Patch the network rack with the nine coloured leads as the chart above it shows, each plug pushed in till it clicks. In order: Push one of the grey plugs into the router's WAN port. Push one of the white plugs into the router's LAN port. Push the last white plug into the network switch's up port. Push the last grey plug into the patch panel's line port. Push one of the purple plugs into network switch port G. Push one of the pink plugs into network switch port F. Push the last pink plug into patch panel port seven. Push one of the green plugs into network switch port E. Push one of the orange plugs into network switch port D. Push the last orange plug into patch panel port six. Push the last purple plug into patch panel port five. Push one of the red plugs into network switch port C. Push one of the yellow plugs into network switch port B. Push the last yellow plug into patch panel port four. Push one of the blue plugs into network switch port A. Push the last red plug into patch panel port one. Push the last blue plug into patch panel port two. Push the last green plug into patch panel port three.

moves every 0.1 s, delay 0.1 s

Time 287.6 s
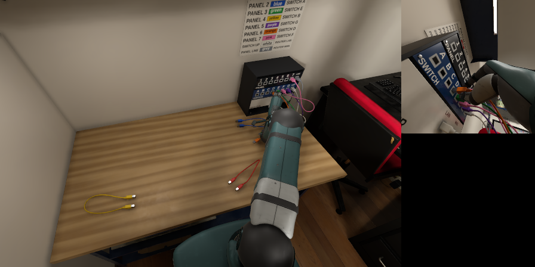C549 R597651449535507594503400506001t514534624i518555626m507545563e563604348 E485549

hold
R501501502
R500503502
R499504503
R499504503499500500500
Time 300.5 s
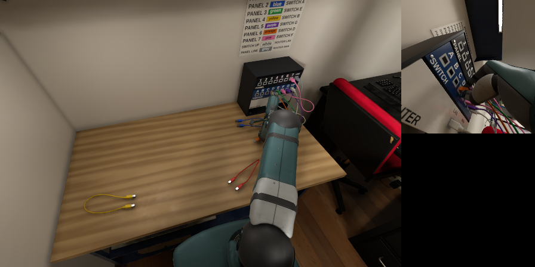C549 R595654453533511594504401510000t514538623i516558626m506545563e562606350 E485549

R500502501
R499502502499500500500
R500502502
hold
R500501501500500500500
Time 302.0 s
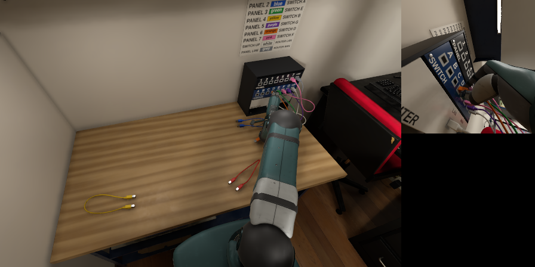C549 R596653451534509594503400509000t516537623i516557626m506545563e562606349 E485549

Rt500498500i499502500
Rt500496500i499504500
Rt499491500i499510499m500500502
Rt499490500i499510498m500497504
Rt500495501i500506499m500499507
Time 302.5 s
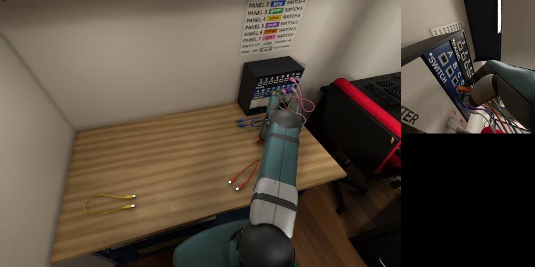C549 R596653451534510593503400509010t515530624i515565626m506544564e562605349 E485549

R499500500i500501500m500500504
R496500495499500500500i500498500m500500503
R491499485498500501500i500498500m500500502
R485493472496499502500m500500502
R480487462492499503500m500500502
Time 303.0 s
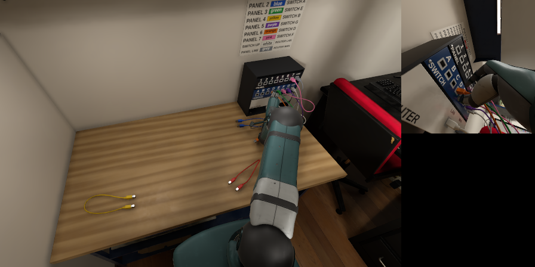C549 R593653446534512593504401512013t515527625i515568625m506543570e562602348 E485549

R477483456489499503500m500500502
R476482454486499504500m500500502
R480487457481500504500m500500502
R485496460474501503500m500501502
R492507467469502501500
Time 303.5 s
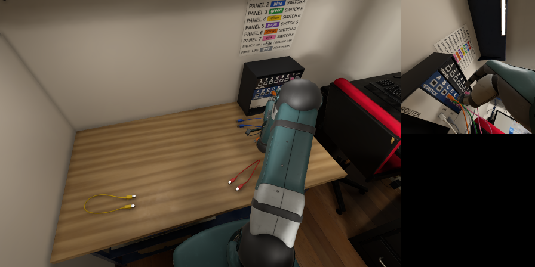C549 R582647423531540586510408539013t516527625i515567625m507543573e557572338 E485549

R499516476468501499500
R505522483467501499500
R508525487467500499500
R509525488467498499500
R509526489467497499500
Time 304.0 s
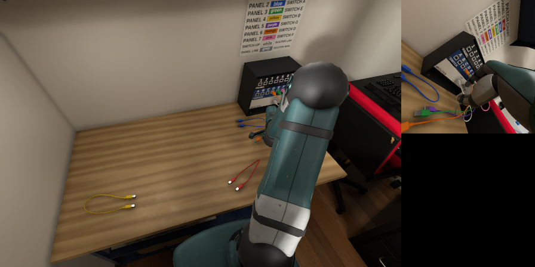C549 R583659410533581548509446584013t516527625i515567625m507544574e552554322 E485549

R509525490469496500500
R509524490472496501500
R507520492477496502500
R505515494483497502500
R503508496490498501500
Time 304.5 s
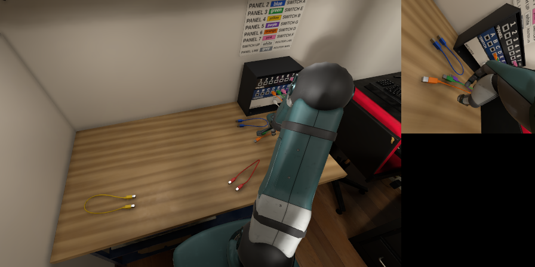C549 R587672404531595505502494600013t516527625i515567625m507544574e554553321 E485549

R501503498
R500501499499500500500
hold
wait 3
R500500501
hold
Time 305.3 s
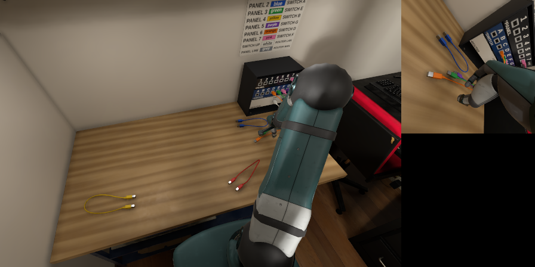C549 R588674403530595500501500600013t516527625i515567625m507544574e555554322 E485549

hold
R499500500500499499500
R494503500501495496500
R488507500502490493500
R483510500503486489500
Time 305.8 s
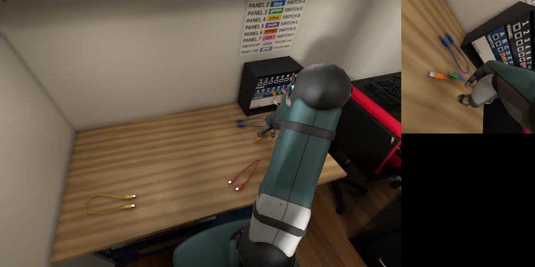C549 R586675403534594502495499600013t516527625i515567625m507544574e554555323 E485549

R480512501504483486500
R478514500504481484500
R477516500504482484500
R480517500503485486500
R485518500503488489500
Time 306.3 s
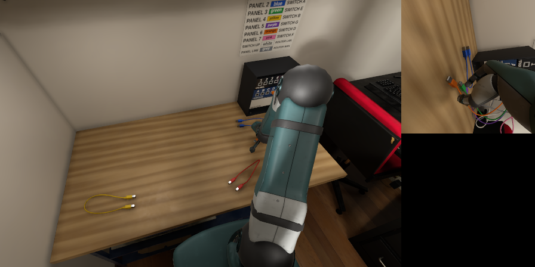C549 R576682404554581523464498593013t516527625i515567625m507544574e551558328 E485549

R490516501502493493500
R495512500501497497500
R498507500500499499500
R499502500
hold
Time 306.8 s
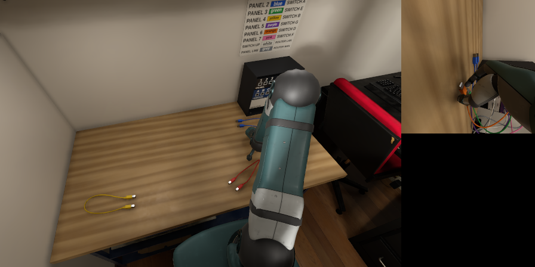C549 R573688404559575530455500589013t516527625i515567625m507544574e550564333 E485549

hold
Rt500506500i500495500
hold
Ri500495500
Rt499505500i500495500
Rt499505500i500495500
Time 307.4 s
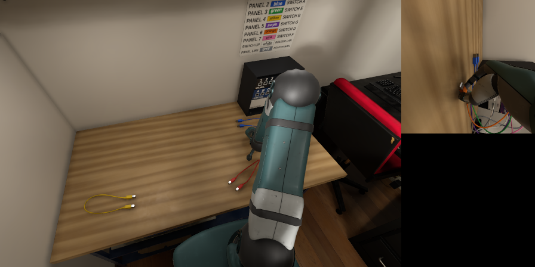C549 R573688404559575530455500589005t516532625i515562625m507544574e550564333 E485549

Rt500505500i501495500
Rt501503499i501496499m500500499
Rt501504498i501496498m500500497
hold
R501500501498504505500m500500497
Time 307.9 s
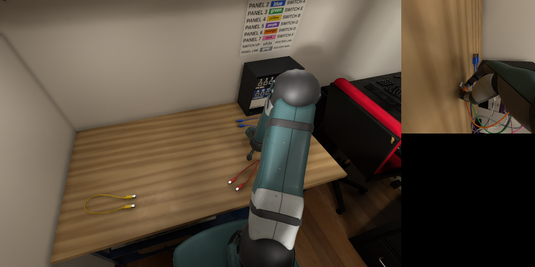C549 R573688404559575530455500589002t516534625i516560625m507544572e550564333 E485549

R501499501496509511500m500500497
R502498502494513516500
R503498503493517519500
R503499503495519520500
R503499502496520519500
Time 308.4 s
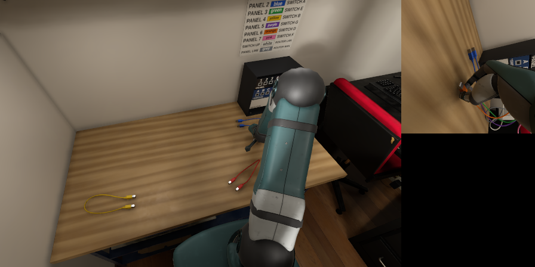C549 R573688405541590511476499597002t515535624i516560625m507544569e550562331 E485549

R503500501498521518500
R503500501500522518500
R503501500501522517500
R504501500502522516500
R504501499504523516500
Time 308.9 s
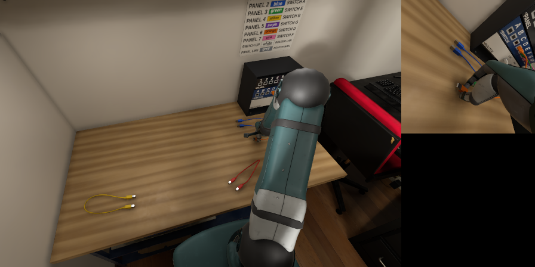C549 R573688405510599499517499598002t514535624i516560625m507544569e552561331 E485549

R503501499505523516500
R503501498506523515500
R503501498508522514500
R503501497510522514500
R502502497512522514500
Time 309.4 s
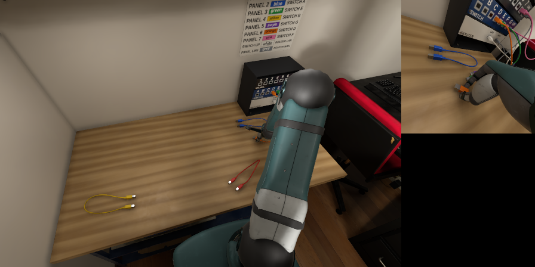C549 R574688404483598513557499582002t515535624i516560625m507544569e554562330 E485549

R501502497513521514500
R501503496515519513500t503503499m500500499
R501504496517518513500
R501504496518517513500
R501504496520515512500
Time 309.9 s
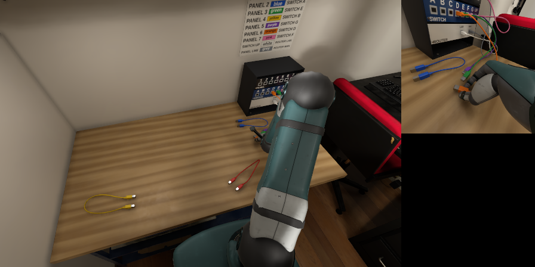C549 R574688404470583547584500555002t517535624i516560625m507544568e556564331 E485549

R500504496522513511500
R500504497523511510500
R500504497522509509500t499503499
R500504497519506507500
R500503498515504505500
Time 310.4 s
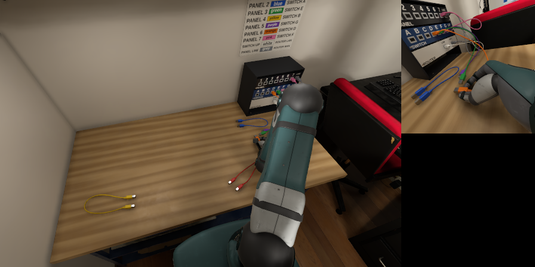C549 R574689403470551581594500535003t517534624i516560625m507544568e560576339 E485549

R500501499508502503500
hold
R500500500501500500500
hold
hold
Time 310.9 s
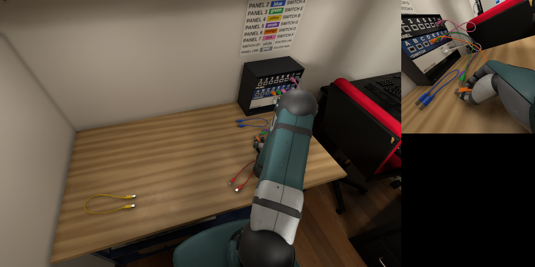C549 R574689403470541586595500533003t516534624i516560625m507544568e561582342 E485549

hold
hold
hold
Rt501506499i500494499
R501498500t502513496i502487496
